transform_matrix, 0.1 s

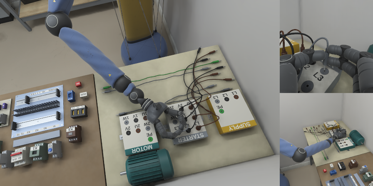R 1116 -141 98, 85 52 -5, 52 -85 7, 3, tips 0 -13 158, 15 11 160, -15 13 160. Camera 1202 -291 846, -40 4 -92, 31 95 -9
matrix: 0.009 0.521 0.854 1.116 0.082 -0.851 0.518 -0.141 0.997 0.065 -0.050 0.098; gripper: 0.003; thumb: 0.000 -0.013 0.158; index: 0.015 0.011 0.160; middle: -0.015 0.013 0.160

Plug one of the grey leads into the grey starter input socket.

matrix: 0.009 0.518 0.855 1.116 0.086 -0.852 0.516 -0.141 0.996 0.069 -0.052 0.093; gripper: 0.000; thumb: 0.000 0.005 0.146; index: 0.015 -0.004 0.151; middle: -0.015 -0.003 0.151
